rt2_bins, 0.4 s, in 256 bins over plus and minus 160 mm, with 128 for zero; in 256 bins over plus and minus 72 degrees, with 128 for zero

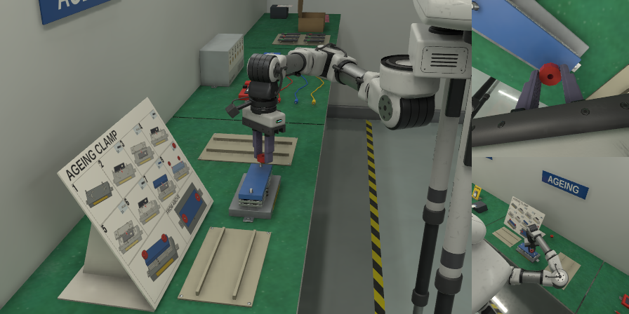R 573 32 95, 0 1 -100, 77 -64 -1, 30. Base. Camera 361 1310 657, 20 -89 -40, -98 -21 -2

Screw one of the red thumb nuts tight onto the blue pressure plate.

0 135 116 122 127 128 137 212 128 128 128
